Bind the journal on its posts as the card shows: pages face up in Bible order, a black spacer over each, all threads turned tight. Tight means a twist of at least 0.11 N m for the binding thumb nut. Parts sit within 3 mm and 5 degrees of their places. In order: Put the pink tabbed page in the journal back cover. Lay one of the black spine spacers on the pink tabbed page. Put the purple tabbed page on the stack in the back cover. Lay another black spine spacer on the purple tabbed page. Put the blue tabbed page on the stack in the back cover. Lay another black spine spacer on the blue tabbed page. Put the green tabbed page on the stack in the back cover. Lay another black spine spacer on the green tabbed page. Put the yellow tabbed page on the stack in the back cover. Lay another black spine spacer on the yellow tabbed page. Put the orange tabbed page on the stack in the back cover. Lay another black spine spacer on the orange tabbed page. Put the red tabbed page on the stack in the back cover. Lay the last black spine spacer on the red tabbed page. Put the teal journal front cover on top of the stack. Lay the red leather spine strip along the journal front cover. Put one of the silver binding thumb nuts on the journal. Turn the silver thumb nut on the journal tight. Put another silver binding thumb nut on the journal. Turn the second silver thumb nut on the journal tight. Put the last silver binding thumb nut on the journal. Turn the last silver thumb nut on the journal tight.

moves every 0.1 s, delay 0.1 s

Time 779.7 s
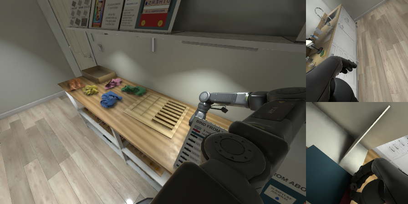C538 R568639348500600500439500420010t514534624i524561626m507558625r490542556l478542551e608552311 L381569216500600500596500471096t515512623i521394624m504394625r487393622l472396602e397554137 E457539

R500499501500509500500t505523491i498486495m499490495r500501499
R500499500500508499500t506525489i497485494m499489494
R499499500500506499500t507526489i497484494m499488494
R499499500500505500500
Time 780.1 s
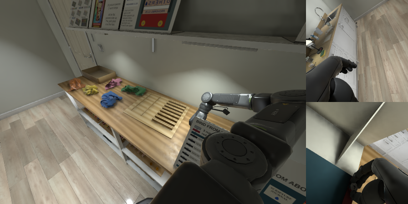C538 R569639348500600500432500427010t513535624i524561626m506558625r490543555l478542550e609553310 L381569216500600500596500471096t515512623i521394624m504394625r487393622l472396602e397554137 E457539

hold
hold
R499499500
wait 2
R499499500500501500500
R499499500500503500500t509526489
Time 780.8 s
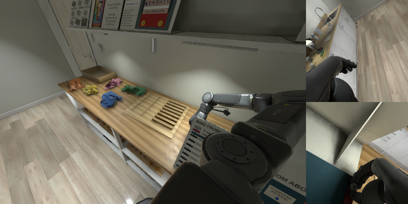C538 R568639348500600500429500429009t513535624i524561626m506557624r490543555l478542550e609553309 L381569216500600500596500471096t515512623i521394624m504394625r487393622l472396602e397554137 E457539

R499499500500505500500
R499499500501506500500
R499499500501505500500
R499499500500503500500
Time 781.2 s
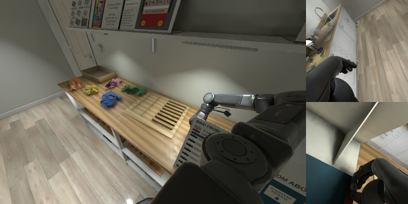C538 R568639348500600500424500434009t513535624i524561626m506557624r490543555l478542550e610552307 L381569216500600500596500471096t515512623i521394624m504394625r487393622l472396602e397554137 E457539

hold
R499499500500501499500t510526488i496483493m500491495
hold
hold
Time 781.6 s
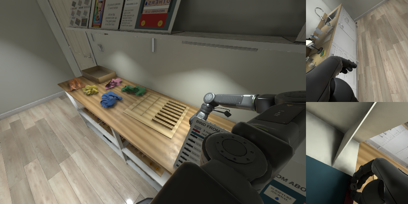C538 R568639348500600500424500435009t513535623i524561626m506557624r490543555l478542550e610552307 L381569216500600500596500471096t515512623i521394624m504394625r487393622l472396602e397554137 E457539

R500499500500502500500
R500499500500503500500t511526489
R500499500500505500500
R500499500500506500500
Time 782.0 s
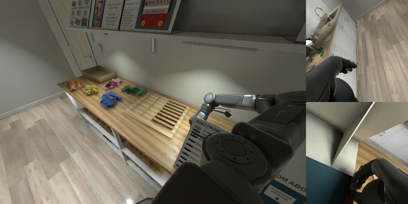C538 R568639348500600500422500437009t513535623i524561626m507557624r490543555l478542550e610552307 L381569216500600500596500471096t515512623i521394624m504394625r487393622l472396602e397554137 E457539

R500499500500505500500
R499499500501504500500
Rt512526488
hold
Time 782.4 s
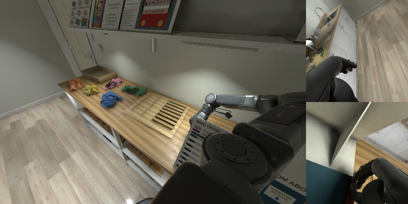C538 R568639348500600500418500442009t513535623i524561626m507557624r490543555l478542550e611552306 L381569216500600500596500471096t515512623i521394624m504394625r487393622l472396602e397554137 E457539

hold
Rt507514496i498491497m499495498
Rt499500500i500499500m500499500
Rt500499500i500501500m500501500
Rt501499500i500502500m501502500
Rt501499500i500502500m500503500
Rt501498500i500503500m500503500
Rt502492500i500507500m500510500r500498504l500498503
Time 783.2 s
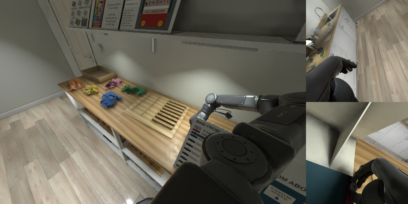C538 R568639348500600500418500442014t512532624i524563626m507559625r490543555l478542550e611552306 L381569216500600500596500471096t515512623i521394624m504394625r487393622l472396602e396554138 E457539

Rt503492500i499508499m500511500r500499503l500499503
Rt502495500i499507499m500507500r500498507l501498506
Ri500502500m500501501r500499504l501499503
R499497500i500498500l501498503
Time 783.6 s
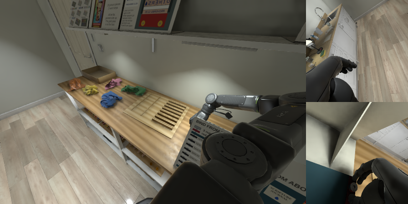C538 R568639348500600500418500443030t514525624i523571625m507570625r490541559l478540554e611552306 L381569216500600500596500471096t515512623i521394624m504394625r487393622l472396602e396554138 E457539

R499492500r500500502l501499503
R502488503500498499500t501500501i500497500
R505487508499495499500r500500502l500500502
R509491512499492500500r500500502l500500501
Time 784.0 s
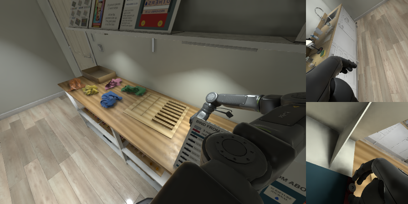C538 R569637349500600501419500442029t514525624i523569625m507568626r490541563l479539558e611551305 L381569216500600500596500471096t515512623i521394624m504394625r487393622l472396602e396554138 E457539

R511495516500490500500r500500502l500500501
R512498518500489500500
R513499518500488500500
R513500517500489500500
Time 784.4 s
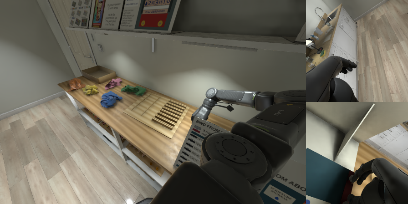C538 R574634355500600500428500430028t515525625i523568625m507568626r490541566l479539559e608553311 L381569216500600500596500471096t515512623i521394624m504394625r487393622l472396602e396554137 E457539

R511501515500490499500
R508504512500492499500
R504508506
R501510502
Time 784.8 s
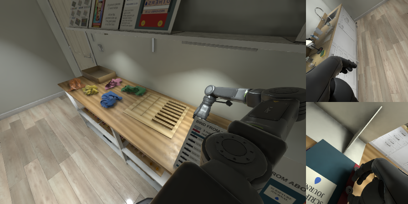C538 R578636360500600500438500422028t515525625i523568625m507568626r490541566l479539559e605554317 L381569216500600500596500471096t515512623i521394624m504394625r487393622l472396602e396554137 E457539

R499509500
R499506500
hold
hold
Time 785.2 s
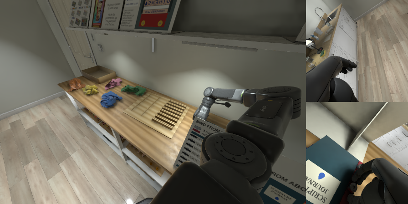C538 R579639361500600500438500422028t515525625i523568625m507568626r490541566l479539559e604555318 L381569216500600500596500471096t515512623i521394624m504394625r487393622l472396602e396554137 E457539

hold
Rt500506500i500496500m500494500
hold
Rt500506500i500495500m500494500
Rt500506500i500495500m500494500
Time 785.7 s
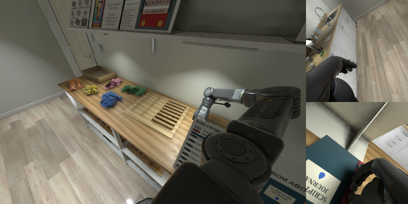C538 R579639361500600500438500422018t515530625i523565625m507563626r490541566l479539559e604555318 L381569216500600500596500471096t515512623i521394624m504394625r487393622l472396602e396554137 E457539

Rt500505500i501500500m500494500
Rt500503500i500501500m500494500
Rt500507498i499496499m499497498
Rt501517494i498491498m499493496r500500498l500501498
Rt501518493i499490497m499493495r500500497l501500497
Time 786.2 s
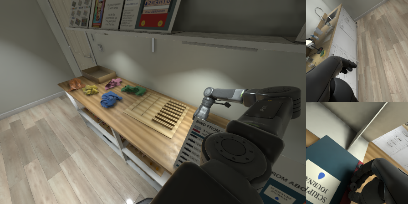C538 R579639361500600500438500422014t515532625i524564626m507559626r490541566l479539559e604555318 L381569216500600500596500471096t515512623i521394624m504394625r487393622l472396602e397554137 E457539

Rt502520493i499490497m500492496
Rt502520492i499489496m500491496r500500497l501500497
Rt502521492r500500497
Ri498489497l500500498
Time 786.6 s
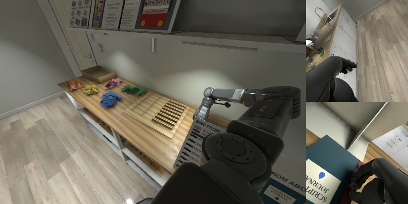C538 R579639361500600500438500422011t516534624i524563625m506558625r490540562l479539556e604555318 L381569216500600500596500471096t515512623i521394624m504394625r487393622l472396602e396554137 E457539

Rt501522492i497489497r500500497l500500498
Ri497488496l500500498
Rt502523491m499490495r500501497l500501498
hold
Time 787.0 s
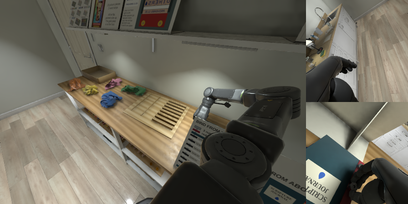C538 R579639361500600500438500422011t515534624i524563625m507558625r491541558l479539553e604555318 L381569216500600500596500471096t515512623i521394624m504394625r487393622l472396602e396554137 E457539

Rt502524490r499501498l500501499
Ri498487495r499501499l500501499
Rt502525490r499501499
Rm499490495r500501499l500501499
hold
Rt502526489i497486496m500489495r500501499
Rt503527489
Rt503527488i497486495
Ri498485494
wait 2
R498499499500501500500
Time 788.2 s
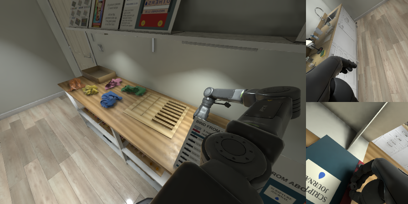C538 R579639361500600500438500422010t516535624i525562625m507558625r490543556l478541551e604555318 L381569216500600500596500471096t515512623i521394624m504394625r487393622l472396602e396554137 E457539

R498498499500504500500
R499498499500508500500
R499499500500511500500
R499499500500512500500
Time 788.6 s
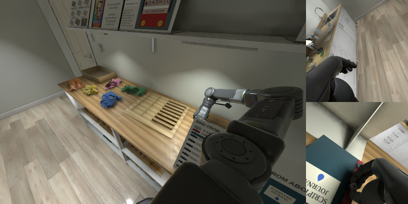C538 R579639360500600500431500428010t515535624i525562625m507558625r490543556l478541551e605554316 L381569216500600500596500471096t515512623i521394624m504394625r487393622l472396602e396554137 E457539

R499498500500512500500
R499499500500512499500
R499499500500511499500
R499498500500508500500t506524491i496488496
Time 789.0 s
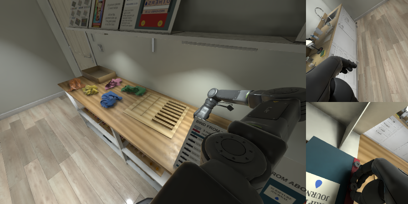C538 R579639361500600500421500439010t513535624i525561625m507558625r490543556l478541551e606554314 L381569216500600500596500471096t515512623i521394624m504394625r487393622l472396602e396554137 E457539

R499498500500505500500t507519493i497490497m499491496
R499499500501503500500
Rt507521492m499490495
Rt508524491i497488496m499488495
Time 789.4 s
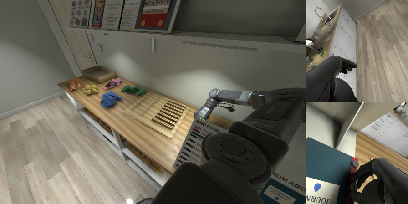C538 R579639360500600500417500444011t513535624i524562625m507559625r490543556l478541551e607553313 L381569216500600500596500471096t515512623i521394624m504394625r487393622l472396602e396554137 E457539

Rt508526489i497486495m498487493
Rt509527488
hold
Ri497484494m500493497
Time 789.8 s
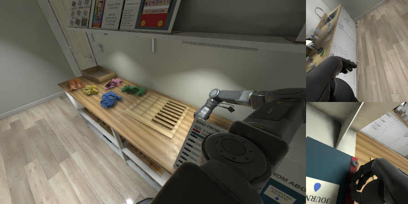C538 R579639361500600500417500444007t514536624i524562625m505552622r490543556l478541551e607553313 L381569216500600500596500471096t515512623i521394624m504394625r487393622l472396602e396554137 E457539

Rt507525490m501498500
R499498500500502500500t507526489i497482494
R499499500500504500500i497482493
R499499499500505500500m500497499
R499499499500505499500
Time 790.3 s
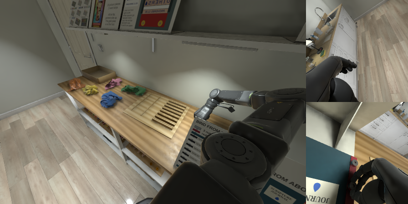C538 R579639361500600500416500446007t514537624i525563626m506553623r490543556l478541551e607553312 L381569216500600500596500471096t515512623i521394624m504394625r487393622l472396602e397554137 E457539

R499499499500504499500
R499499499500503500500
hold
hold
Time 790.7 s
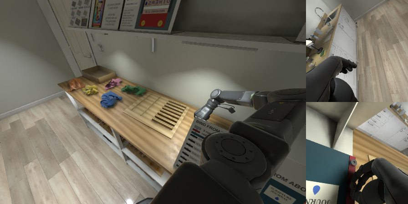C538 R579639361500600500413500451006t514536624i524563626m506553623r490543556l478541551e608553311 L381569216500600500596500471096t515512623i521394624m504394625r487393622l472396602e396554137 E457539

R499499500500502499500
R499499500500503499500
R499499499500505500500
R499499499500506500500t509525489i496481493
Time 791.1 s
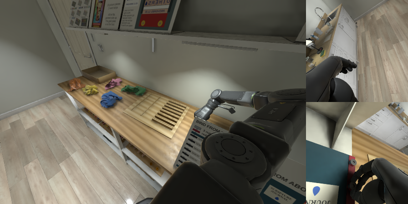C538 R579639361500600500412500453006t514537624i524563626m506553623r490543556l478541551e608553311 L381569216500600500596500471096t515512623i521394624m504394625r487393622l472396602e396554137 E457539

R499499500500505500500
R499499500500503500500
hold
R499499500500501499500
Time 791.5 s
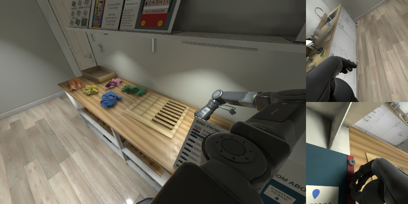C538 R579639361500600500409500459007t513537624i524563626m506553624r490543556l478541551e609552310 L381569216500600500596500471096t515512623i521394624m504394625r487393622l472396602e396554137 E457539

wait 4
Rt510525489i497480492m500497499
hold
hold
R499499499500502500500
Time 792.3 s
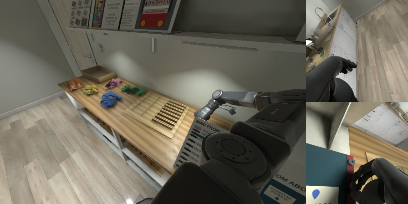C538 R579639361500600500409500459007t514537624i524563626m506553624r490543556l478541551e609552310 L381569216500600500596500471096t515512623i521394624m504394625r487393622l472396602e396554137 E457539

R499499499500503500500
R499499499500505500500
R499499500500506500500
R499499500500505500500t511526488i496480491m500498499
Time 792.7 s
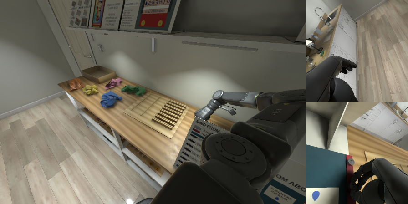C538 R579639361500600500406500465006t513537623i525563626m506553624r490543556l478541551e609552308 L381569216500600500596500471096t515512623i521394624m504394625r487393622l472396602e396554137 E457539

R499499500500504499500
hold
hold
hold
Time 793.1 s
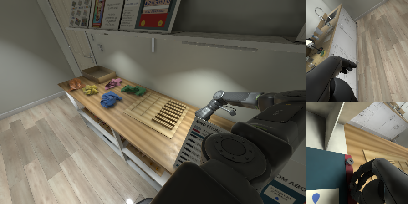C538 R579639361500600500405500467007t513537623i525563625m506554624r490543556l478541551e610552308 L381569216500600500596500471096t515512623i521394624m504394625r487393622l472396602e396554137 E457539

Rt506513496i497489497m500499500
Rt500499500i500499500m500499500
Ri500501500m500501500
R499499500t501499500i500502500m500502500
R499499500500500500500t501499500i500502500m500503500
Rt501498500i500502500m500504500
Rt502491500i499507500m500513501r500499504l500500502
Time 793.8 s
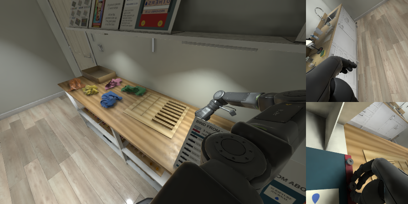C538 R579639361500600500405500468012t513534624i525566626m506556624r490543556l478541551e610552308 L381569216500600500596500471096t515512623i521394624m504394625r487393622l472396602e396554137 E457539

R499499500t502490500i499506500m500513501l500499503
Rt501493501i499503500m500509501r500498507l501498506
Ri500499500
R499497500i500497500r500500504l500500503
